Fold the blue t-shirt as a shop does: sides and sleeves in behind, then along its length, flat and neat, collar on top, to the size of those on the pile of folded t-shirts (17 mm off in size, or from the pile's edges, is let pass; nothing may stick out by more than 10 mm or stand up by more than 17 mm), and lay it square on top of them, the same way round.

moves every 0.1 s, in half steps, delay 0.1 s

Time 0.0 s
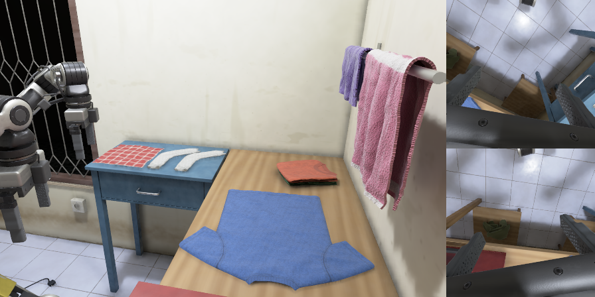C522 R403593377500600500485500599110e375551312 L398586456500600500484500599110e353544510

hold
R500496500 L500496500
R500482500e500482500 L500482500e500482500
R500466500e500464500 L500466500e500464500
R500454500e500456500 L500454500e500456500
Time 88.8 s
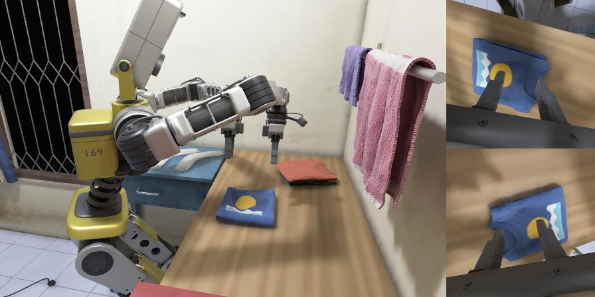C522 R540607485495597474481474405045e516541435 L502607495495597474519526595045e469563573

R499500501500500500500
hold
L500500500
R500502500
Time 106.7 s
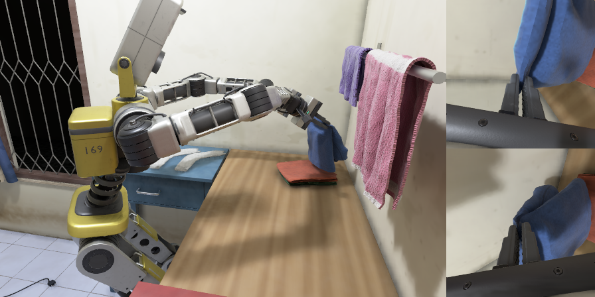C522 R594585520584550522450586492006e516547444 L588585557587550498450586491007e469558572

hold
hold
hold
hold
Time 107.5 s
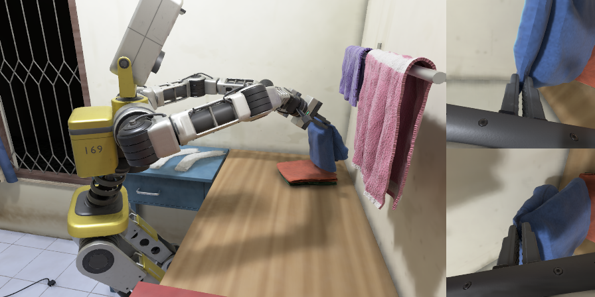C522 R594585520584550522451587492006e516547444 L587585557587549498451587492007e469558572

hold
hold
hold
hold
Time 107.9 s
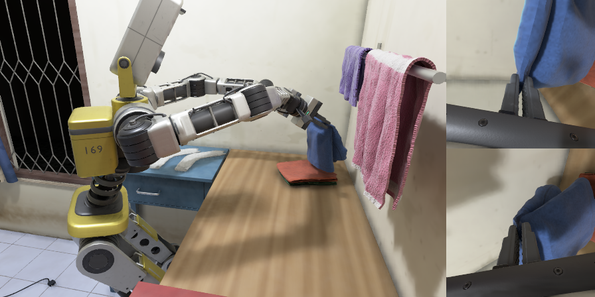C522 R594585520584550522451587492006e516547444 L587585557587549498451587492007e469558572

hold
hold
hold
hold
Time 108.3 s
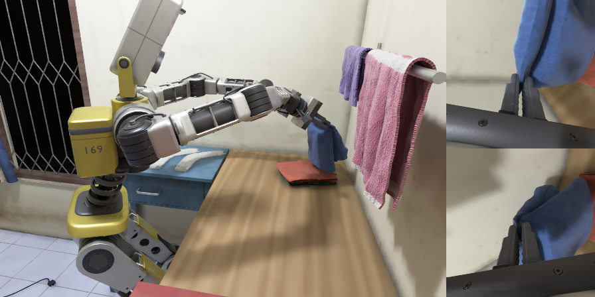C522 R594585520584550522451587492006e516547444 L587585557587549498451587492007e469558572

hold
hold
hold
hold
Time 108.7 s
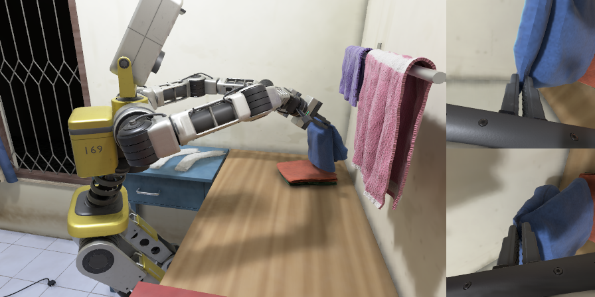C522 R594585520584550522451587492006e516547444 L587585557587549498451587492007e469558572

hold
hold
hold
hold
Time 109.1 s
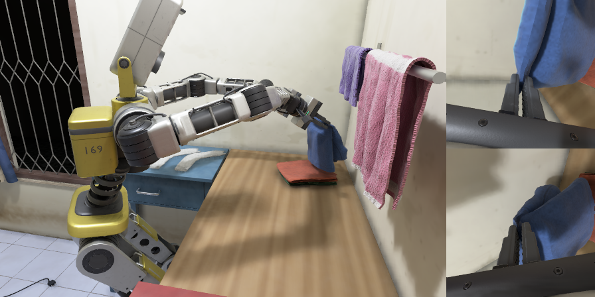C522 R594585520584550522451587492006e516547444 L587585557587549498451587492007e469558572

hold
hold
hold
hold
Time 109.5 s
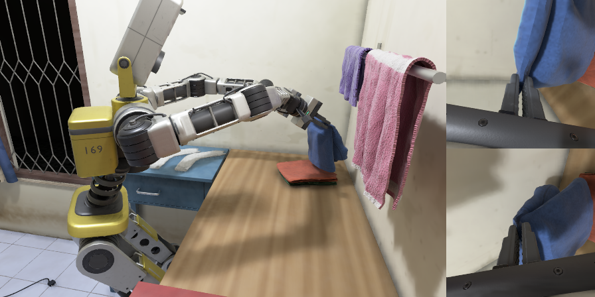C522 R594585520584550522451587492006e516547444 L587585557587549498451587492007e469558572

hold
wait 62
R511500503 L510500501
R521500504 L521500504
R524502504 L526502505
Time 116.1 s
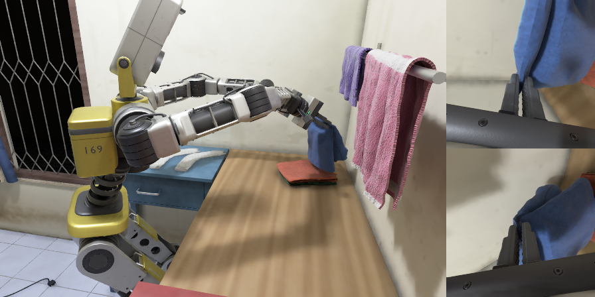C522 R596585520584550522451587492006e516548444 L589585557587549498451587492007e470558572

R523502505 L524500504
R521500504 L521498504
R520500502 L520502502
R518502504 L518504504
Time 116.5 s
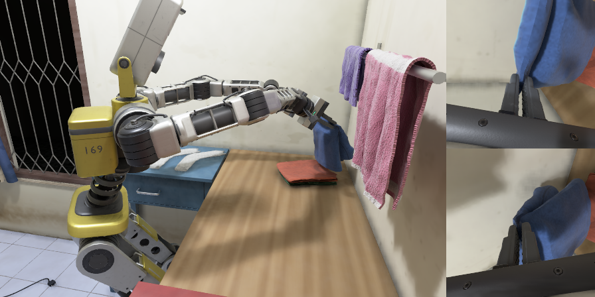C522 R601585521584550522451587492006e515551448 L594585558587549498451587492007e474559566

R518504504 L518502504
R516502504 L516502504
R514502503 L514504503
R513504501 L513504501
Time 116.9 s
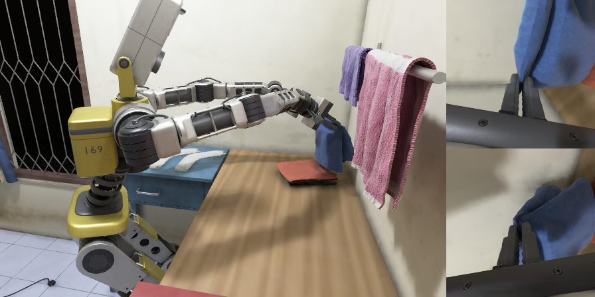C522 R605586522584550522451587492006e514555453 L598586558587549498451587492007e478561561

R513506501 L513506501
R511510503 L513510501
R510516501 L510516504
R507522501 L507522501
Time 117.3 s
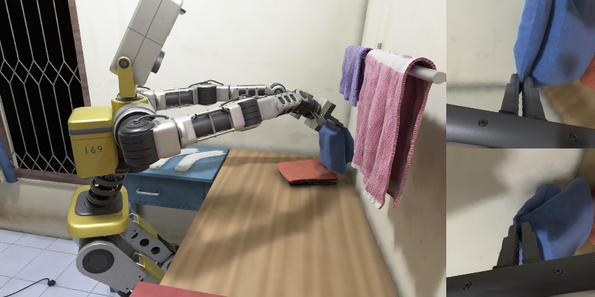C522 R607587522584550522451587492006e512559457 L601588559587549498451587492007e480563556

R504524501 L504524501
R500522500 L500522500500500500500
R496520499499500501500 L494520500499500501500
R493516499499500504500 L490516499499500504500
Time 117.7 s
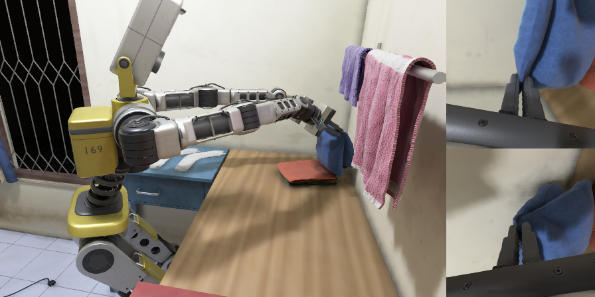C522 R608593522584550522451587492006e511562458 L601593559587549498451587492007e481566554

R487516499499500504500 L487516499
R484516496500500506500 L486516497500500506500
R484516496500500506500 L483518497499500507500
R483518497500502506500 L483516497499500507500
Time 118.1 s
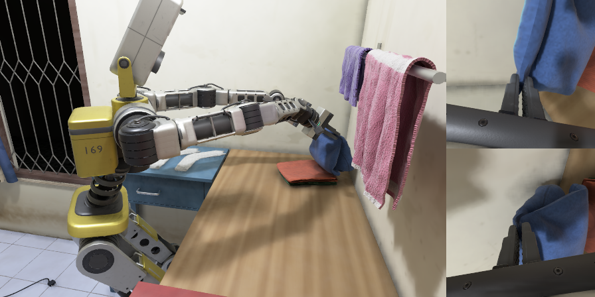C522 R605596522582553522447584491006e513561455 L598597558585553497447584491007e480567558

R482518496499502507500 L482518499499500507500
R482518496497500509500 L482518496499502507500
R482518496499500510500 L480518498499500510500
R480520498499500510500 L479520496499500510500
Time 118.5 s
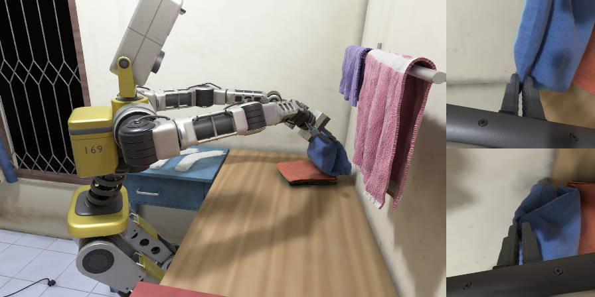C522 R601600521579558520442581490006e515560452 L594601558582557496443581490007e477566562

R479520496499500510500 L479518496499500510500
R477518495499500513500 L476520496497500511500
R476518496499500513500 L474518495499500513500
R474520498499500513500 L473520496497500514500
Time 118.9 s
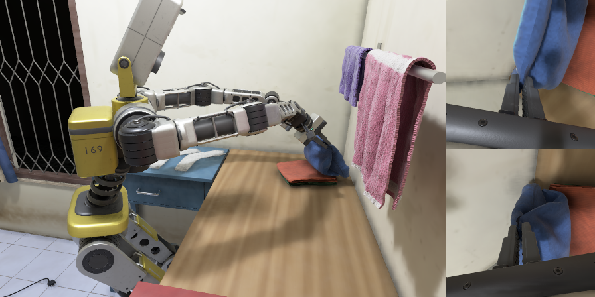C522 R596605520573565520436576489006e516560450 L589605557577564496436576489007e475566565

R474520495497500514500 L476518496497502514500
R484512496 L486512497
L496504499500500503500
R500500500
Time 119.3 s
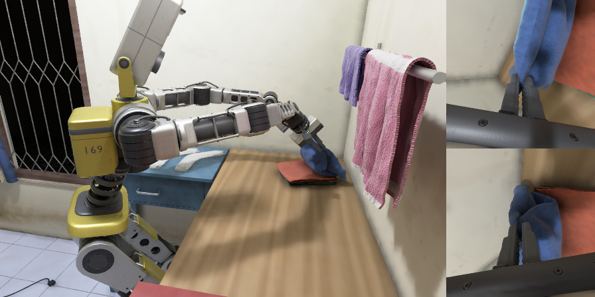C522 R592608519568570519430571488006e517560448 L585608556572569495430571488007e474566567

hold
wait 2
R489510497499500507500 L489508497499500507500
R479518496497500514500 L477518495499500513500
R476520493497500514500 L474520495497500514500
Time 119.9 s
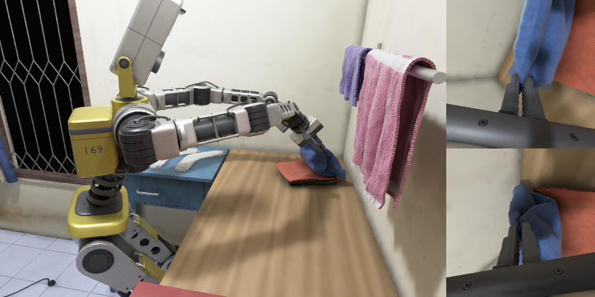C522 R591609519567572519429569488006e517560448 L584609556570571494429569488007e474565567

R476520493497502514500 L474520495497500514500
R476520493497502514500 L476520493497500514500
R476522496497500517500 L477520495496500516500
R477522495497500517500 L476520496497500517500
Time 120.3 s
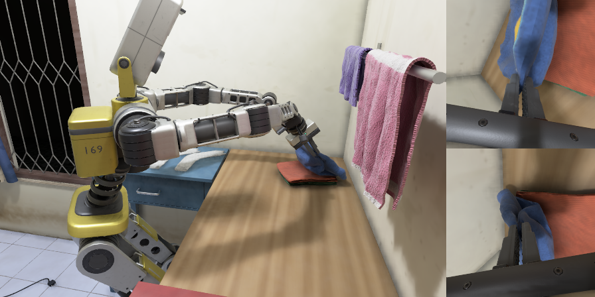C522 R585613518559579517422561487006e518560446 L579613555562578493422561487007e473565568

R477522495497500514500 L477520495499500516500
R477520495497500514500 L477522495497500514500
R479520496497500514500 L477522495496500516500e501498499
R479522496499500516500 L479522496496500516500e503498497
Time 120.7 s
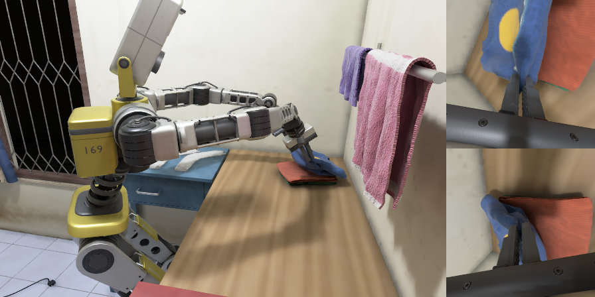C522 R580618517549586515415551485006e518562446 L573618554553584492416552485007e473566568

R477524495497500517500 L479522496499500516500
R480524495496500516500 L479524496499502516500
R480520498497500514500 L480520495496500516500
R482520496497500514500 L482520496497500514500
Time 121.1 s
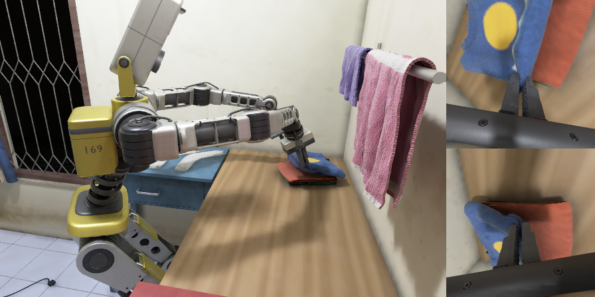C522 R576623516539591514410541484006e518564447 L569623553543590490410541485007e474566567

R484520496497500514500 L484520496497500514500
R486520497497500514500 L486520497497500514500
R486520497499500513500 L486518497499500513500
R486520497499500513500 L486518497499500513500
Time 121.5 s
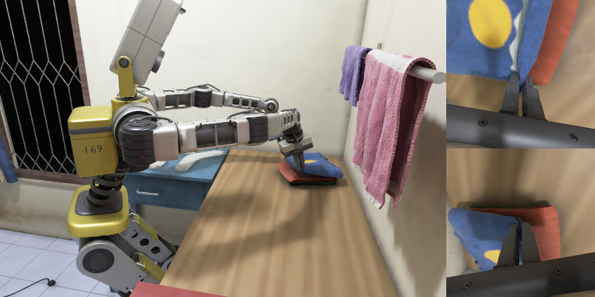C522 R572627515529595512406531484006e517567449 L565627552533594488406531484007e476568565

R489518497497500511500 L487518499499500513500
R489516497497500511500 L489516497497500511500
R489516497497500511500 L490516499497500511500
R493516499497500511500 L490516499499500510500
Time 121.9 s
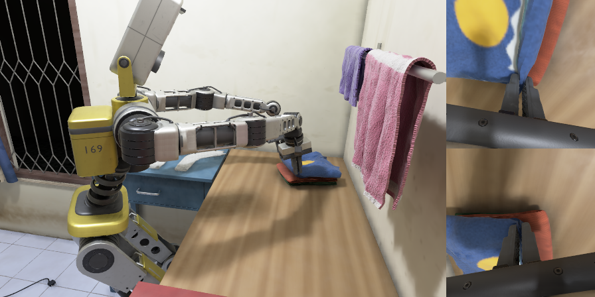C522 R569631515521597511404522483005e516569451 L562631551525596487404522483007e477569562

R493514499499500510500 L493516499499500510500
R494508500
R499504499 L499502499
hold
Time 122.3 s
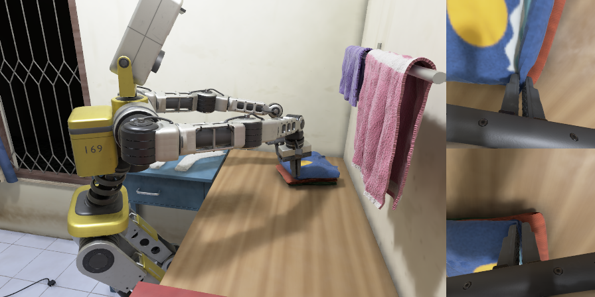C522 R568634514514598510403516483005e514571454 L561634551518597485403516483007e479571558

R500500500
hold
R500500500499500501510 L500500500500500500507
R494500500499500501507 L494500500
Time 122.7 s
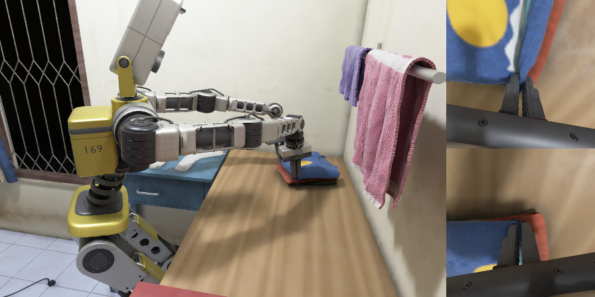C522 R568634514514598510403516483005e514571454 L561634551519597486403516483012e479571558

R487500499500500500513 L490502499500500500513
R490498496 L489500497
R490500496500500500519 L489500497500500500513
R489502497 L487500499
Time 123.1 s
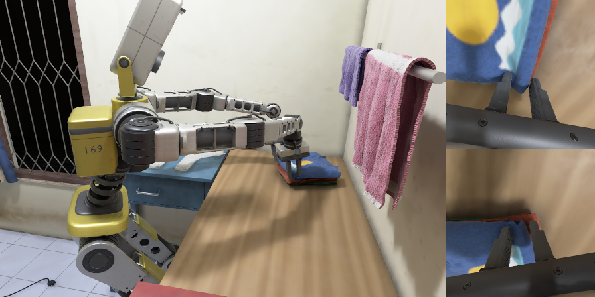C522 R566634514514599510403516483039e515571452 L559634551519597486403516483039e477571561

R490500499 L489500497
R490496499 L489496497
R489492497 L489490497
R489484497500500497500 L490484499
